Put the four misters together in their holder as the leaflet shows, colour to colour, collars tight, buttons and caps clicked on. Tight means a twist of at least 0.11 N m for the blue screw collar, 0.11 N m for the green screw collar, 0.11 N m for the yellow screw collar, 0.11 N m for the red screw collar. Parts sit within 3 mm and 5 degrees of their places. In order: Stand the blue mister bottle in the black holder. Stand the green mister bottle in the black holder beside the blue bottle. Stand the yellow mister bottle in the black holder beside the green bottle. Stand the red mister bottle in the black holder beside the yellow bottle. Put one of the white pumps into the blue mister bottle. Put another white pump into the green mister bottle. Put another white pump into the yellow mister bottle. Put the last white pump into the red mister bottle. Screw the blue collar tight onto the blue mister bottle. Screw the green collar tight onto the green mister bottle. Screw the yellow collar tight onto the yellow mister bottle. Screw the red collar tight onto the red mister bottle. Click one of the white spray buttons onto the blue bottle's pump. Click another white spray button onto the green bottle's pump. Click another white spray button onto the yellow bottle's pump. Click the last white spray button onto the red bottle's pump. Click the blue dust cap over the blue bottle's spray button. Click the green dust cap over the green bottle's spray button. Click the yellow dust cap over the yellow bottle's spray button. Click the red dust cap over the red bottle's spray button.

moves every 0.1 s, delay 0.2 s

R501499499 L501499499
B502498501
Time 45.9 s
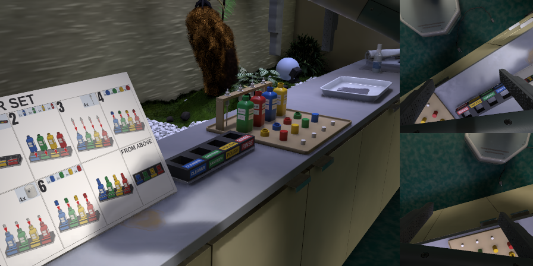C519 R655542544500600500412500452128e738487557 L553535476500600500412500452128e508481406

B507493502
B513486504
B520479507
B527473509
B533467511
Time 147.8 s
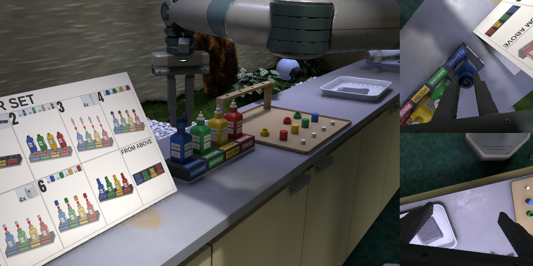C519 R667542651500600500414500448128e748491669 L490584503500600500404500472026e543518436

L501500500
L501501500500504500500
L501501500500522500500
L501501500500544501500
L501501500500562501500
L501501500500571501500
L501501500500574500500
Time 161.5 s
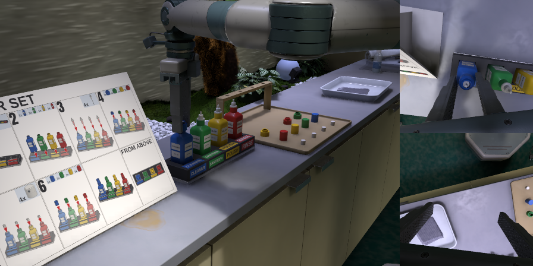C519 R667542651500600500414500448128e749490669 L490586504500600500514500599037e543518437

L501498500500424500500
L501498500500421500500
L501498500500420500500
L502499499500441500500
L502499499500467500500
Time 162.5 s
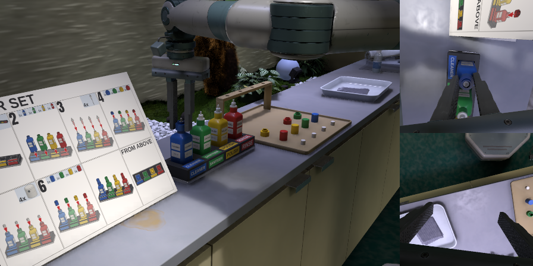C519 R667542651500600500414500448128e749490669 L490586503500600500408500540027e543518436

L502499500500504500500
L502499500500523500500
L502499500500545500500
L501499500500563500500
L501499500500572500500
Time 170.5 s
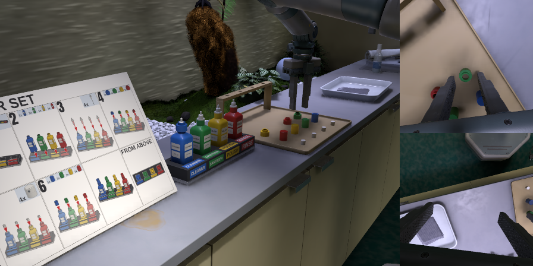C519 R667542652500600500414500448128e749490669 L589606625500600500590500545044e551501559

hold
hold
L500507499
L500514499501500500495
L500520499
L500520499
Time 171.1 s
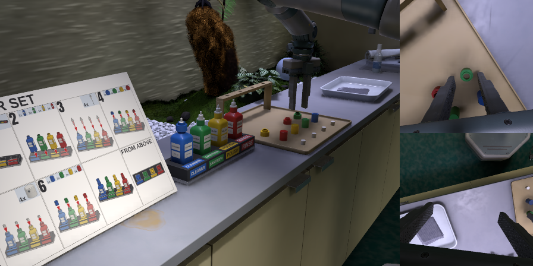C519 R667542652500600500414500448128e749490669 L589606625500600500590500545044e551501558

L500516499
L500512499
hold
hold
hold
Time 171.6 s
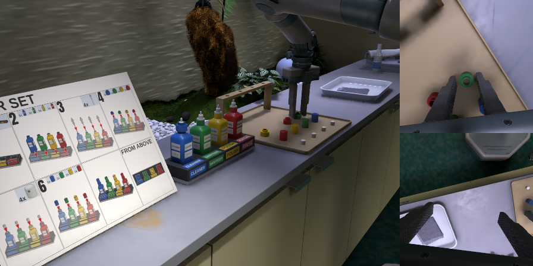C519 R667542652500600500414500448128e749490669 L589613625500600500590500545039e551506559

L500500499500500500461
hold
hold
hold
L500497499
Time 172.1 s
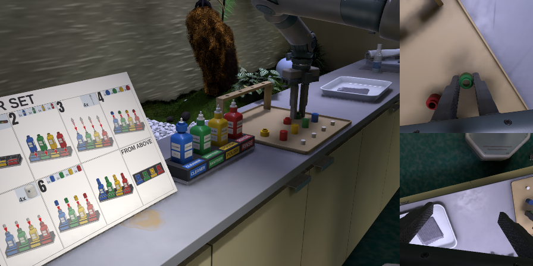C519 R667542652500600500414500448128e749490669 L589614625500600500590500545027e551507560

L500488499
L499477498
L495465492500496500500e497478490
L488460483500491500500e492471480
L477462469500480500500
L466467457500470500500
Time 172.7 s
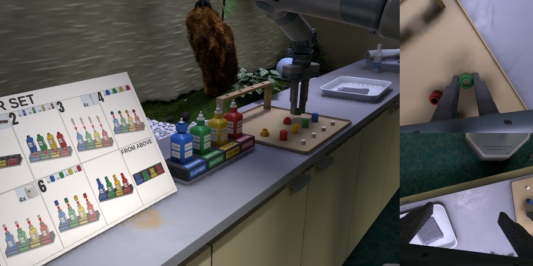C519 R667542652500600500414500448128e749490669 L588609625500600500589500545027e550503558

L459473448499463500500
L457475445499460499500
L456476444499459499500
L456477443499459500500e479484435
L456477443499460500500e480492432
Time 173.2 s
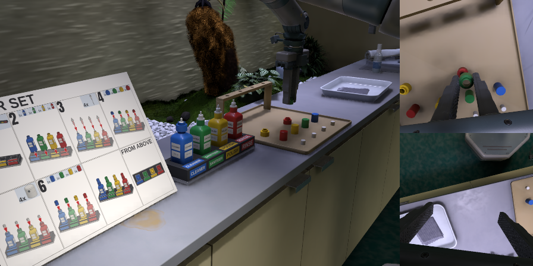C519 R667542652500600500414500448128e749490669 L574595608500600501562499579027e540491535

L456477443499460500500e481499429
L455477443499460500500
L455477443499460500500e487507428
L455477443499460500500e490513427
L456476443499460500500
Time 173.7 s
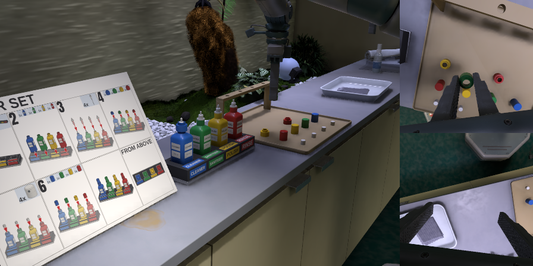C519 R667542652500600500414500448128e749490669 L558587588500600501517499599027e533489512

L456477443499458500500
L456477444499457500500
L456478443499458500500e503520437
L455479443499461501500e506520440
L454480442499461501500e508520444
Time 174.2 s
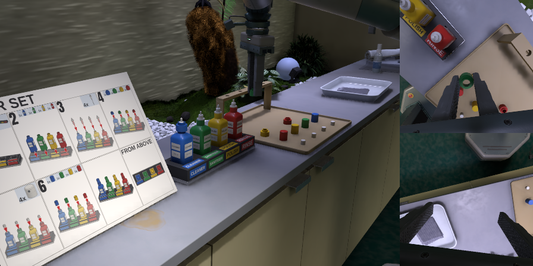C519 R667542652500600500414500448128e749490669 L538578564501600501456500590027e531494477

L454481442499461501500e511516448
L455481443499460500500
L455482443499460500500
L455482443499460500500
L456482444499460500500
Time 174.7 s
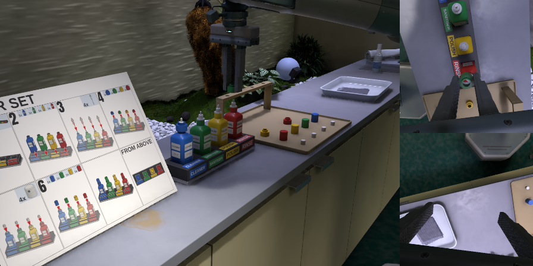C519 R667542651500600500414500448128e749490669 L520570541500600501416500554027e535502455

L460483449499464500500
L467486458499470501500
L477490471499480501500
L486493483499489501500
L494496491
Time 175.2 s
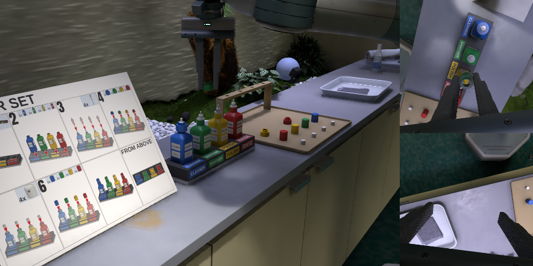C519 R667542651500600500414500448128e749490669 L505565523501600501401501511027e539508445

hold
L500498499
hold
L501498500
hold
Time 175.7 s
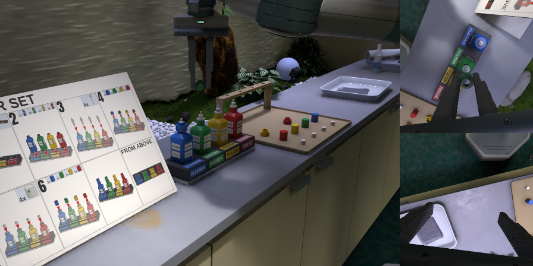C519 R667542651500600500414500448128e749490669 L501563519500600500400500501027e540509443

hold
hold
L502498500
L503498501
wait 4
L501509500500496500500
L501519500500493500500
